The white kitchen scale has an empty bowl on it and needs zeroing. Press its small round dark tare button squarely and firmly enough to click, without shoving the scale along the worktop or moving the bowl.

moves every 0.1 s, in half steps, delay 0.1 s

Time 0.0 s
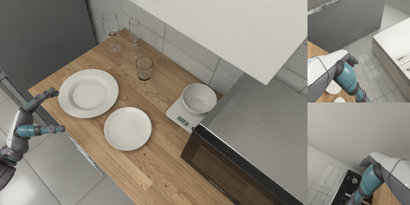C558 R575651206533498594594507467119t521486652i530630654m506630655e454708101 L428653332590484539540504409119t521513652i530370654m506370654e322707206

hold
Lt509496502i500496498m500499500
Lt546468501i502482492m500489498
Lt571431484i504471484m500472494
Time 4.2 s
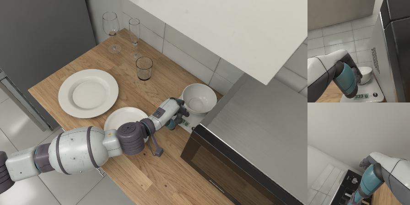C558 R575651206534498594594507467119t521486652i530630654m506630655e454708101 L541684348567568529469562428000t529446600i526441654m509446593e384673285

L510502499
hold
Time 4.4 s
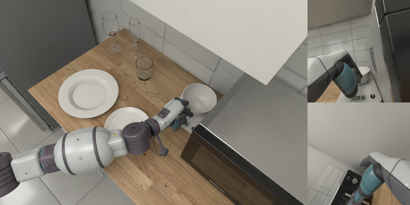C558 R575651206533498594594507467119t521486652i530630654m506630655e454708101 L544685348567569529468561428000t529446600i526441654m509446593e388673284

L500500500
hold
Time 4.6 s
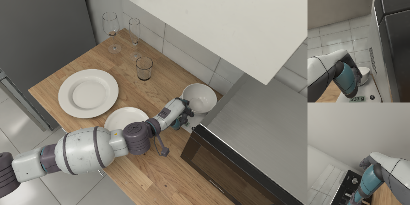C558 R575650206533498594594507467119t521486652i530630654m506630655e454708101 L544684349567568529468562428000t529446600i526441654m509446593e388673284

hold
L502502500
L508518492
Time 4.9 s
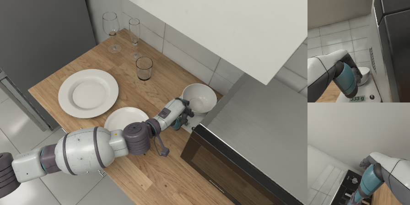C558 R575651206533498594594507467119t521486652i530630654m506630655e454708101 L544684348567568529468562428000t529446600i526441654m509446593e388673284

L516534481
L522552474
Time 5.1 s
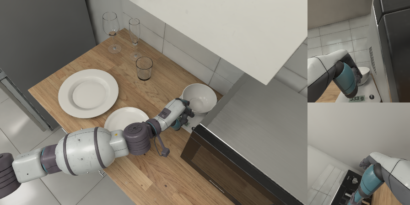C558 R575650206533498594594507467119t521486652i530630654m506630655e454708101 L545685348567568529468562428000t529446600i526441654m509446593e389673283

L523556476
L516556481e519518470
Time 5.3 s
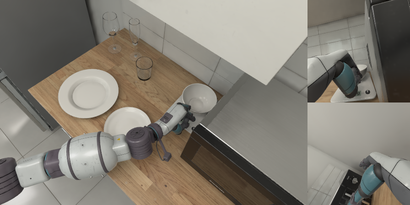C558 R575651206533498594594507467119t521486652i530630654m506630655e454708101 L547690345567568529468561428000t529446600i526441654m509446593e391676280

L508546490
L503534495
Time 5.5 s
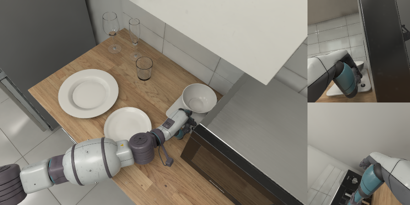C558 R575651206533498594594507467119t521486652i530630654m506630655e454708101 L549697343567568529468561428000t529446600i526441654m509446593e393678277

L501530498
L500520500
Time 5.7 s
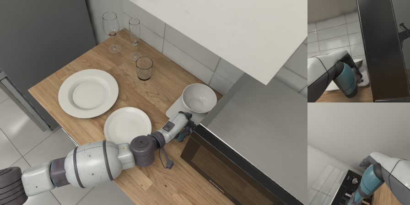C558 R575650206533498594594507467119t521486652i530630654m506630655e454708101 L549701343567568529468561428000t529446600i526441654m509446593e394679275

L500516500
L500512500i499499500
